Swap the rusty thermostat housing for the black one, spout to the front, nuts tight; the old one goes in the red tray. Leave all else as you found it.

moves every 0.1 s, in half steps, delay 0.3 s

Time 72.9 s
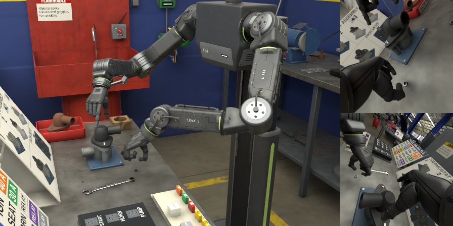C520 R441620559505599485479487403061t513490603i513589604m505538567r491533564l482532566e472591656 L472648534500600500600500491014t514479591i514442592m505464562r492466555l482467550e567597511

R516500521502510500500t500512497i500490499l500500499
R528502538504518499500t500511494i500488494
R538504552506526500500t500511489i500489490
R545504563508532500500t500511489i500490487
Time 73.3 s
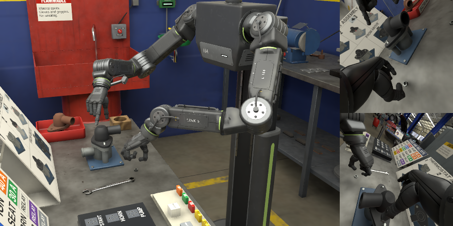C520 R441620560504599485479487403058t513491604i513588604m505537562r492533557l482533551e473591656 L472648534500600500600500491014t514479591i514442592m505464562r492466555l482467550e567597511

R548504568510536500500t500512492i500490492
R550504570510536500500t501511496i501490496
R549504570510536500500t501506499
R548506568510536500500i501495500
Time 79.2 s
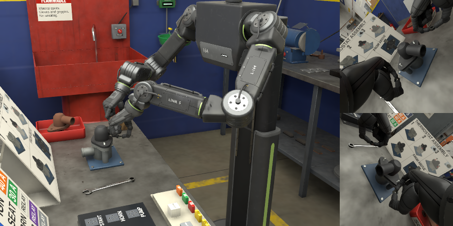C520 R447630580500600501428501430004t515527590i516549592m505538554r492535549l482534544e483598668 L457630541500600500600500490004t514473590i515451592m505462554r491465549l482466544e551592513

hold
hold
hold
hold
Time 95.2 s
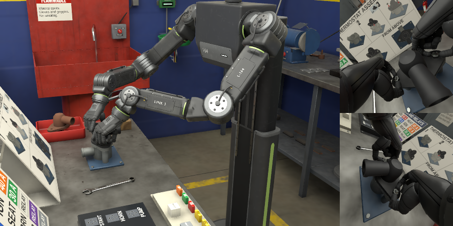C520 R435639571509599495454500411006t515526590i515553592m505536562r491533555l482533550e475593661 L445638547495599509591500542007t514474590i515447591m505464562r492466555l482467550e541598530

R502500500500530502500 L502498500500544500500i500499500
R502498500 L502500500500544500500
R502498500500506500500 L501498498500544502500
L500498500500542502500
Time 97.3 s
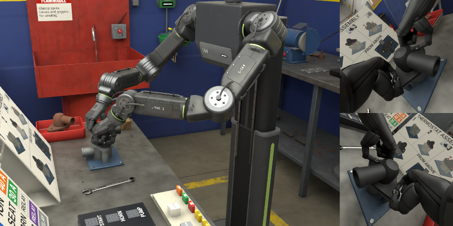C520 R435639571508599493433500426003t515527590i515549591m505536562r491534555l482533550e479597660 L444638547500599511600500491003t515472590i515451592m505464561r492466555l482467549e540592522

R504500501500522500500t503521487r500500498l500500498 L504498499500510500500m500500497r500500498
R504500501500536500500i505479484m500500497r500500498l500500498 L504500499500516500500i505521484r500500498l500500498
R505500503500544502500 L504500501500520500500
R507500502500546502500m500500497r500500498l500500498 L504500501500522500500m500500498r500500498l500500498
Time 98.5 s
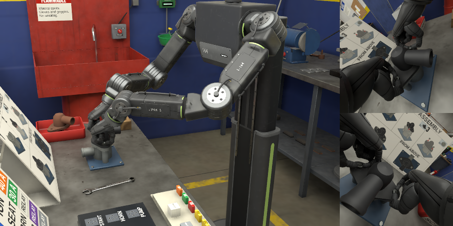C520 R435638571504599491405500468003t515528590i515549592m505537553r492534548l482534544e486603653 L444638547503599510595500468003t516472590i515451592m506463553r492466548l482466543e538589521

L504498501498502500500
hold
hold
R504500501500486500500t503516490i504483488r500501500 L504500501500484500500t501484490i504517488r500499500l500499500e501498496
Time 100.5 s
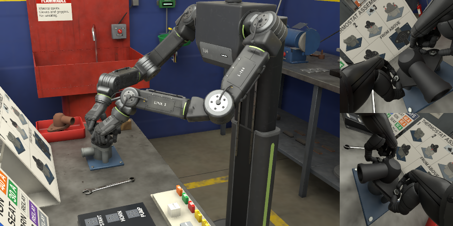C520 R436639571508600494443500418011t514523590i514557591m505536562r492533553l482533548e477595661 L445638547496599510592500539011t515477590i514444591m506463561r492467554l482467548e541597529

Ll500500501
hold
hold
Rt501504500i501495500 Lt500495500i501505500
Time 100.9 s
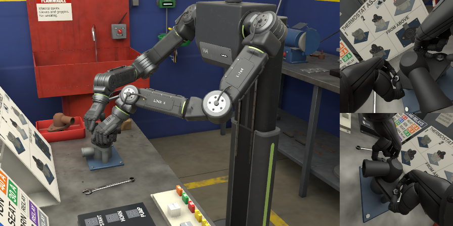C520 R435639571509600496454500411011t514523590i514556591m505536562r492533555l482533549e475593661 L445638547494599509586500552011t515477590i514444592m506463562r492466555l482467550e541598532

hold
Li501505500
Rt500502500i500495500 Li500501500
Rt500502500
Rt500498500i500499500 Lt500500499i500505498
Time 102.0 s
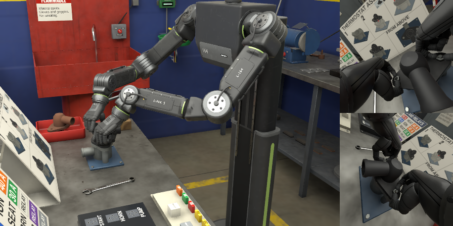C520 R435639571509600496454500411003t515528589i516550591m505536561r492533555l482533549e475593661 L445638546495599509586500551003t514472589i515450591m506463560r491466554l482467549e541598532

R504498501500538500500m500500497r500500498l500500498 L500498502500534500500t503488493i503515491r500500498l500500498
R504500501500546500500r500500498l500500498 L500498502500542502500t503487493i503515490m500500497r500500498
R504500501500550500500 L500498502500544502500t503486492i504516489r500500498l500500498
R504500501500550500500t503520487m500500498r500500498l500500498 L500498502500546502500t503484490i504518487m500500498r500500498e498480468
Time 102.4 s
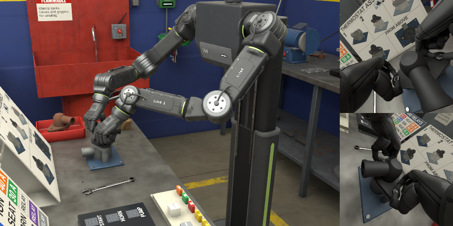C520 R435639571509599495450500413002t515528590i515550592m505536557r492533552l483533547e476593661 L445638546495599509588500548003t514471589i516450592m506463557r492466552l483467547e541597531

R504500501500550500500 L500498502500546500500t504482489i505519486m500499498r500499498l500499498
R504500501500550500500 L500498502500544500500
R504500501500542500500i505478483m500501499r499501499l500501499 L500498502498536500500t504479488i505522485
R502500501500528502500 L502498501499522502500r499499499l500499500
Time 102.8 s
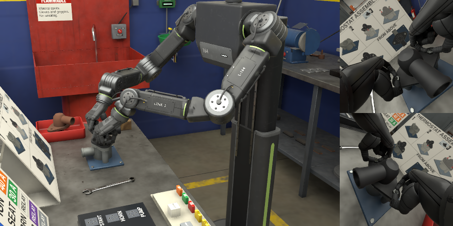C520 R435639571508599493429501429002t514528590i515550592m505537555r492533550l482533545e479597660 L445638546497599510597500525003t514471589i515450591m506463554r492466549l482467544e541595526

hold
hold
R503500503500502500500t507521486r500501499l500501500 L503500503
hold
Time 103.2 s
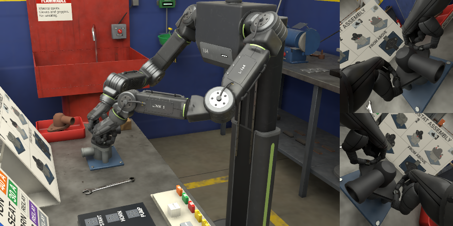C520 R436638571506599492415500448003t511528590i515550593m505537553r492534548l482534543e483601657 L444638546499599510600500503003t514471590i515450592m506462553r492465548l482466543e541593522

hold
R502500501500486500500t505516491i503482488r500501500e487490507 Lt504483490i504517488r500499500
R502500501500472500500t502506498i501493497r500500501 L503500503500500498500t501494497i501507497
R502500501500460500500t500499500i500501500r500499500 Lt500501500i500499500r500501500
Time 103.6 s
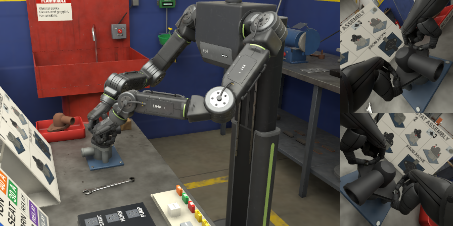C520 R436638571505600491413500450003t512528590i516550593m505537553r491535547l482535543e483601657 L444638546499599510600501502003t513471590i515450593m506462553r491465547l482465543e541592522

R502500501500460500500t499498500r500499500 Lt500502500r500501500
R502500501500470500500t499497500i500502500 Lt500502500i500498500
Rt499497500i499503500 L504500501t501503500i500497500
Rt500495500i499506500m500500501r500500501l500499501 Lt500505500i499494500m500500501r500500501l500500501
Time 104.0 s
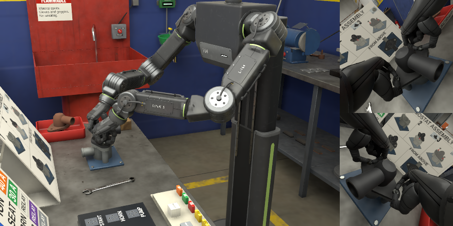C520 R436638571506599492420500439003t513528590i516550593m505537553r492535548l482535543e481599659 L444638547499599510600500501003t513472590i515450593m506462553r491464547l482465543e541592522

Rt501497500m500499505r500499502l500498502 Lt501503500i499494499m500501505r500500503l500501503
Rt502498500i499505499m500500505r500500505l501498505 Li499495499m500502506r500501503
Rm500500505r500500504l500500503 Lm500501506r500501505l501502503
Rt501504501i500495500m500500506r500500506l501499505 Lt501496500i501504500m500500506r500501505l501501505
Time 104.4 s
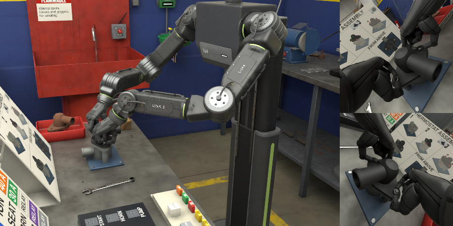C520 R436639571507599493429500430009t512525590i515554592m505537553r492534548l482535543e479597660 L445638547500599510600500501008t513475590i515447592m506462553r491465548l482465543e541593522

R502498500t501504500i500496500
Rt501504500i501495500 Lt500496500
Ri501495500 Li500505500r500500501
Li500505500
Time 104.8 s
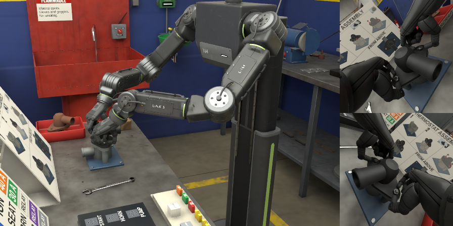C520 R436639571507599493429500430011t514523590i514557591m505537560r492534553l482533548e479597660 L445638547500599510600500502010t514476590i514443591m506464560r491466553l482467548e541593522

Rt500501500i500495500 Li500505500
Rt500499500i499500500 Lt500499500i500499500
Rt500506497i501492496m500500499r500500499l500501499 Lt501499499i501504498m500500499l500500499
Rt502514492i504485490m500500497r500500497l500500498 Lt502490494i503512493m500500498r500500498l500500498
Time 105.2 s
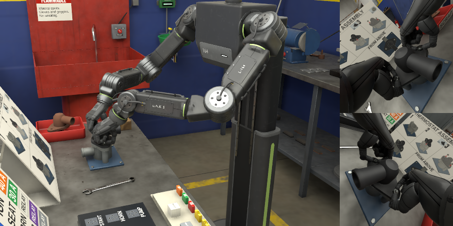C520 R436639571507599493429500430004t515527590i515551592m505537563r492533556l482532550e479597660 L445638547500599510600500502004t514472590i515448592m506463563r492466555l482467550e541593522

Rt503520487i505480484 Lt502483489i504519487m500500497
R504498501500508500500t503517489i505481486m500500497l501500498 L502498501500506502500t502481488i503521485m500500497r500500497l501500498
R504498501500524500500t503520488i505479485m500500497r500500498l501500498 L502498501500518502500t503480488i501521485m500500497l501500498
R504498501500538500500i505478484r500500498 L504498499500528500500m500500497r500500498
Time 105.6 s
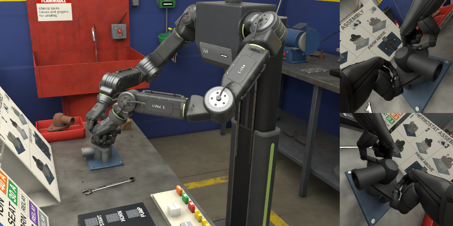C520 R435639571507599493429501430003t515528590i515550592m506537561r492534554l482533549e479597660 L445638547500599510600500502002t515471589i519450592m506463561r492466554l482467549e541593522

R504500501500546500500t503520487m500500497r500500498l500500498 L503498497500534500500i504521484r500500498l500500498
R504500501500550502500r500500498l500500498 L501500498500534500500m500500497r500500498l500500498
R504500501500550502500 L501500498500536500500
R502502501500552500500i505477482m500500498r500500498l500500498 L502500500500536500500t504480486m500500497r500500498l500499498
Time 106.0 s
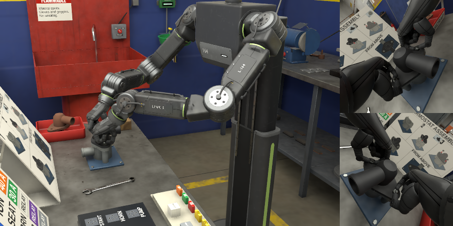C520 R436638571507599492420501440003t513529590i515550593m506537557r492533552l483533547e480598659 L445638547501599510600500491002t513471590i515450592m506463558r492467552l483467547e540592521

R502502501500552500500 L502500500500536500500
R503502503500544500500 L502500500500530500500
Rt507521486m500501498r500501499l500501499 Lm500499499r500499499l500499499
R504502501
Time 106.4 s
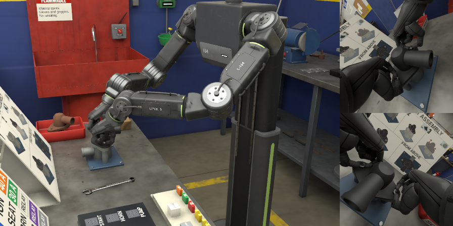C520 R436638571504599490407500464003t511528590i515550593m506537555r492533550l482533545e484602655 L445638547503599510596500471002t515471590i515450592m506463555r492467550l482466545e538589520

hold
hold
R504502499500486500500t506516490i504482488r500501499l500501500 L504498499500486502500t502484490i503517488r500499499l500500499
R504502499500472500500t502506498i501493497r500500499l500501500 L504500499500472502500t501494497i501507497r500500499l500500499
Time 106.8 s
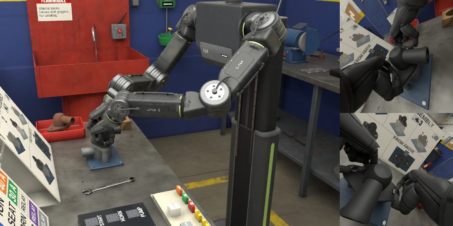C520 R436638572502599490402500479003t512528590i515550593m506538553r492534548l482534544e487604651 L444638547504599510592500461003t515471590i515450592m506462553r492466548l482465544e537587520

R504502499500460500500t500499500i500501500r500499500l500499500e478482528 L504500499500460500500t500501500i500499500r500501500l500500501
R503502497500456500500t499498500r500499501l500499500 L504500499500454500500t500502500r500501501l500500501
R501500498500454502500t499497500i500502500 L504500499500454500500t500503500i499498500r500500501
R502500500500454500500t500497500i500502500 L504498499500454500500t500503500i499497500
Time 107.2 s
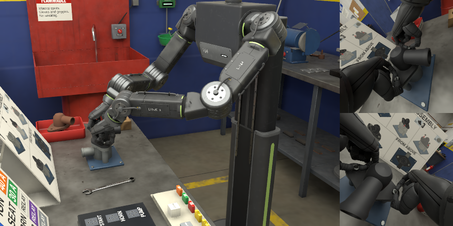C520 R435638572503599490404500470003t512528590i515550593m506538553r492534548l482534543e486604652 L444638547503599510595500470003t515471590i516450592m506462553r492466548l482465543e538588520

R502500500500454500500t500495500i499506500m500500502r500500501l500500501 L504498499500454500500t500505500i499494500m500500501r500500501l500500501
R502498500500456500500t501497501m500499505r500500502 L504498499500452502500t500503501i499494500m500501505r500500503l501501503
R500498500500456500500t502498500i499505500r500501504l501499504 L502498501500452502500m500500505l500500503
R500498500500456500500m500500505r500500504 L502500501500454500500i500499499m500500505r500500502l501501504e499514521
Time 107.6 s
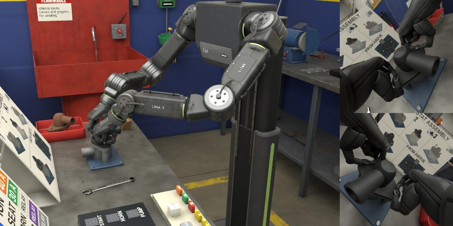C520 R436639571505600492415500447007t512525590i515552592m506538553r492534549l482533543e483600657 L445638547501599511600500496007t515474590i515447592m506462553r492466549l481465544e540591521

R500498500498454500500t502500500i500502500m500500505 L502500501498454500500i500501500m500500505r500500502l500501502
R500498500498458500500l500500501 L502500501498454500500l501501502
R500498500498470500500r499500502l500500501 L502498501498454500500i500501500r500500502l500500501
Ri500499500m500500501l500500501 L504498501500456500500l500500501
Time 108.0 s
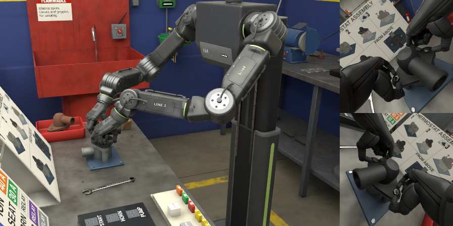C520 R436639571507600494432500427012t513523590i514557591m506537558r492534553l482532547e479597660 L445638547497599511597500523012t515477591i514443592m506463559r492466552l482466548e541594524

Ri500498500l500500501 L504498501500470500500r500500502
Rt500504499i500496499l500501501
Rt501509497i502492497m500500498r500501498l500501499 L502498500
Rt500499500i500499500m500500501r500500501l500500501 Lr500500501
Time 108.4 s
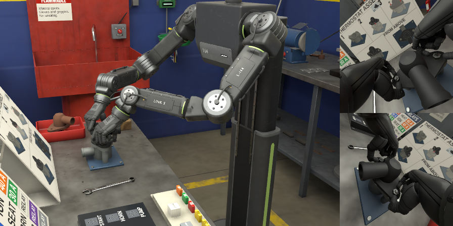C520 R435639571508599494445500416012t514523590i514558592m506537562r491534555l482532548e476594661 L445638547495599509588500548011t515477591i514444592m506463562r492466554l482467549e541597529

Rt500497501
Rt500495502i499504502
Rt500502501i500496501 Lt500495500i501505500
R504498501t500504500 Ll500500501
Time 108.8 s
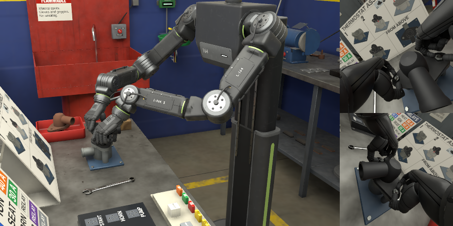C520 R435639571508599494445500416006t515526589i515553590m506537562r491534555l482533549e476594661 L445638547494599509586500551011t515477591i514444592m506463562r492466555l482467549e540597530

Rt500505500 Li501505500
Ri501494500 Li499500500
Ri500499500 Li499500500
Rt501505496i502492495m500500499r500500499 Lt500503499i500501499
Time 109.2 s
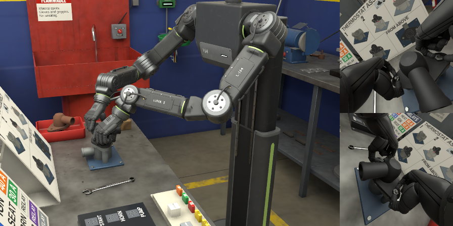C520 R435639571508599494445500416005t514526591i515551592m506537563r491534556l482532550e476594661 L445638547494599509586500551005t515473591i515447592m506463562r492466555l482467550e540597530

Rt502514491i503485489m500500497r500500497l501501498 Lt501495496i502510495m500500499r500500499l501500499
Rt503519487i505479484 Lt502486491i504517490m500500497r500500497l501500498
Ri504480485m500500497 Lt503480488i505521486
Rt502521487i504478485m500500497r500500498l500500498 Lm500500497l500500498
R504498501500508500500t503521487r500500498 L504498501500506500500t504480488i505521486m500500497r500500498l500500498
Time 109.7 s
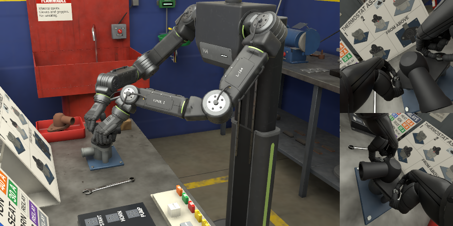C520 R435639571508599494445500416003t515528590i516550592m506537562r491534555l482533549e476594662 L445638547494599509586500551004t515473590i515449591m506463562r492466555l482467550e540597530

R504498501500520500500i505478484m500500497r500500498l500500498 L502498501500520500500r500500498
R504500501500534500500 L502500501500534500500i505521485m500500497r500500498l500500498
R504500501500542500500t503521486m500500497r500500498l501501498 L502500501500542500500t503480487r500500498
R504500501500546500500 L502500501500546502500
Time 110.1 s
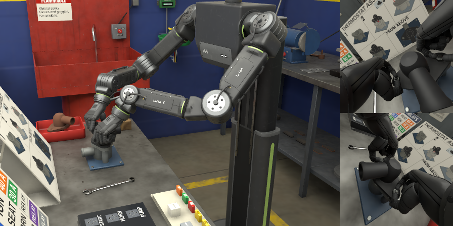C520 R435639571508599494444500417002t515528590i515549592m506537558r491534552l482533547e476594662 L445638546495599509586500551003t514471590i515450592m506463558r492466552l482467548e540597530

R502500501500546500500 L502500501500546502500m500500498r500500498l500499498
R503500503500546500500i505478483m500501498r500501498l500500498 L502500501500546500500
R503500503500546500500 L502500501500544500500
R503500503500538500500 L502500501500536500500t504480486i505521484m500499499r499499499l500499498
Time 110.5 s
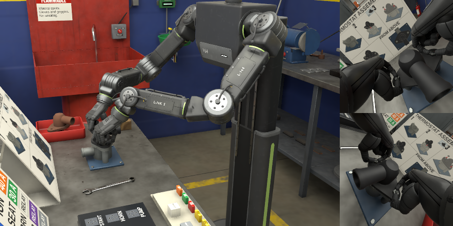C520 R436638571507599493428500430002t512529591i515549593m506537555r492534550l482534545e479597660 L445638546497599510595500531002t514471590i515450592m506463555r492467550l482467546e541595526

R503500503500524500500
hold
Rt508521485i505478482r500501499l500501500 L503500503500504500500
Lr500499499
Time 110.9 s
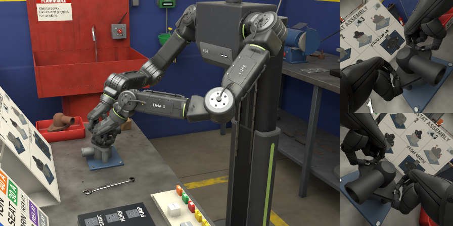C520 R436638571505599491413500450003t511529591i516550593m506538553r492534548l482534543e483601657 L444638546499599511600500507003t514471590i515450592m506463553r492466549l482465544e541593523

hold
hold
R503500503500496500500t506516490i503482488r500501500 Lt503484491i504517489r500499500
R503500503500490500500t502506497i501493496r500501500 Lt501494497i501506497r500500501
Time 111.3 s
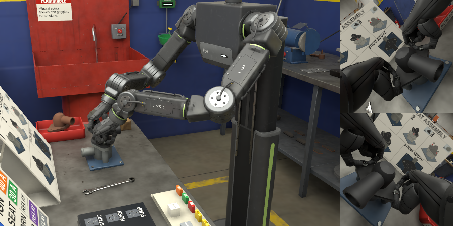C520 R436638571504599491411500454003t511529591i516550593m506538553r492535547l482535543e484601656 L444638546500599511600500502003t514471590i515450592m506462553r491465548l482465543e541592522

R503500503500486500500t500499500i500501500r500499500 Lt500501500i500499500r500501500
R503500503500484500500t500498500r500499500 Lt500502500r500501500
R500500502500488500500t500497500i500502500 Lt500503500i500498500
R500500502t500497500i500502500 Lt500503500i500498500
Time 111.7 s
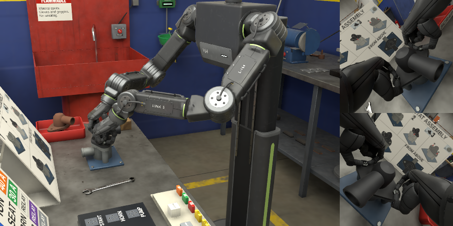C520 R436638571505599491412500452003t511529591i516550593m506538553r492536547l482535543e483601657 L444638546500599511600500502003t514471590i515450592m506462553r492465547l482465543e541592522

Rt500494500i499506500m500500501r500500501l500499501 Lt500504500i499495500m500500501r500500501l500500501
Rt501496500i498506499m500499505r500498502l500500502 Li499495499m500501504l500501503
Rt502498500i498506499m500498506r500499505l500499503 Lm500502506r500500504l501503504
Rm500499506l500499505 Lm500501506r500501504l500501503
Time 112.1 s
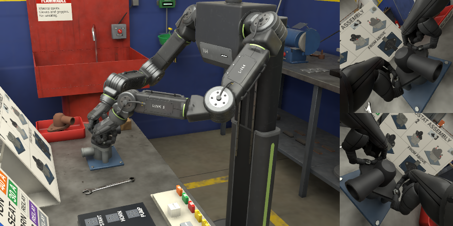C520 R436639571505599491416500446006t511526590i516552593m506538553r492535547l482535543e482600658 L445638547500599511600500502007t514474590i515448592m506462553r492466547l482465542e541592522

Rt502505500i500496500m500500506r500500506l501498505 Lt500496500i500504500m499500506r500501506l501501505
hold
Li500505500r500500503
Ri501495500l500500501 Li500505500m500500501l500500501
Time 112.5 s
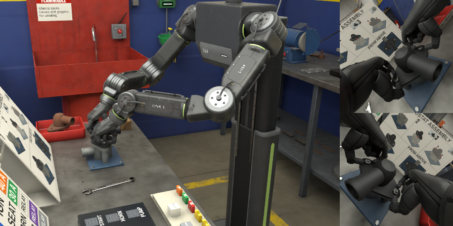C520 R436639572505599491416500446012t513523590i514558591m506536559r492534552l482534546e482600658 L445638547500599511600500502011t514477590i514443591m506464559r492466551l482467546e541592522

Ri501495500 Li500505500
Ri501495500 Lt500499500i500505500
Rt500497500i500499500 Lt500498500i500500499
Rt501506496i501492495m500500498r500500499l500500499 Lt501499499i501504498
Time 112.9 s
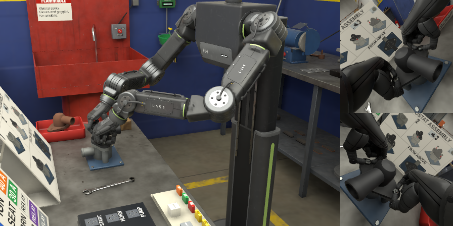C520 R436639572505599491416500446005t514527590i515553592m506537563r492533555l482532550e482600658 L445638547500599511600500502005t514473590i515448592m505464562r492467555l482467550e541592522

Rt502515491i503485489m500500497r500500497l500500498 Lt502490495i503512493m500500498r500499498l500500498
Rt503521488i505480485l501500498 Lt502482489i504519487m500500497r500500497
R504498501500508500500t502517491i504481487m500500497l501500498e499498494 L504498501500508500500t503480487i503521485l501500498e496490493
R504498501500524500500t503519489i505479485m500500497r500500498l501501498e505504486 L504498501498524500500t503479487m500500497r500500498l501499498
R504498501500538500500t503520488i505478484r500500498 L503500497498538500500i503522484m500500497r500500498
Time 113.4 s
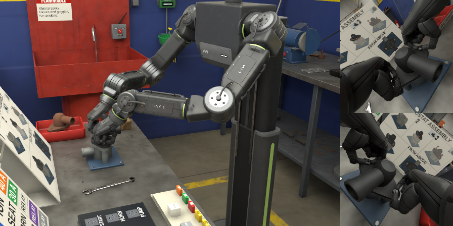C520 R435639571505599491416500446003t514528589i515550592m506537561r492534555l482533549e482600658 L444638547500599511600500502003t515472590i517450592m505464562r492466555l482467550e541592522

R504500501500546500500m500500497r500500498l500500498 L503500497500546500500t505479486r500500498l500500498
R504500501500548500500t504520487i505478483r500500498l500500498 L503500497500548500500m500500497r500500498l500500498
R504500501500548500500 L503500497500548500500
R504500501500540500500m500500498r500500498l500500498 L501500498500540502500m500500498r500500498l500500498
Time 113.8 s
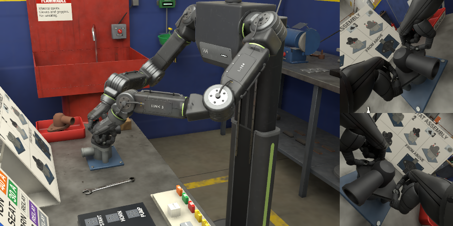C520 R436638571505599491411500455003t514529590i515550592m506537558r492534552l483533547e483601657 L444638547501599510600500491003t514472590i516450592m505463558r492466552l483467547e540590521

R504500501502526501500 Lm500500498r500499498
L504500499
Rm500501498r499501499l500501499
R502502500500502500500 Lt499479485m500499499r500499499l500499499
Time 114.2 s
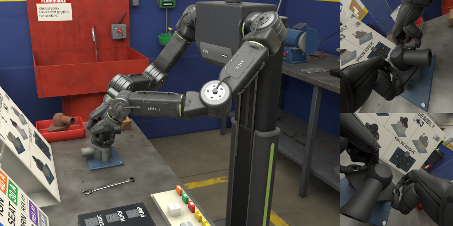C520 R436638571502599489402500479003t512529590i515550593m506537555r492533550l482533545e486603651 L444638547504599510594500465002t517472591i515450592m505463555r492466550l482467545e537587520

hold
hold
Rt505516490i504482488r500501499l500501500 Lt499483490i504517489
Rt502506498i501493497r500501500l500501500 Lt499494497i501507497
